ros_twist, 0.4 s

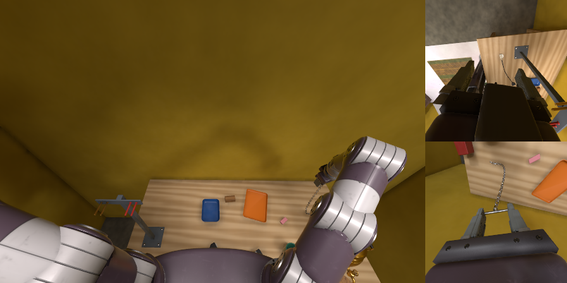R 467 -542 1165, 26 -23 -94, -26 92 -30, 49. L 128 497 1247, 0 0 -100, 96 -28 0, 94. Base. Camera 23 0 1867, 72 0 -70, 1 -100 0

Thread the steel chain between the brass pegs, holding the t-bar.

right_twist: {linear: {x: 0.010, y: -0.016, z: 0.175}, angular: {x: -0.19, y: -0.94, z: -0.82}}
right_gripper: {position: 0.038}
left_twist: {linear: {x: 0.000, y: 0.000, z: 0.000}, angular: {x: 0.00, y: 0.00, z: 0.00}}
left_gripper: {position: 0.094}
cmd_vel: {linear: {x: 0.000, y: 0.000}, angular: {z: 0.000}}
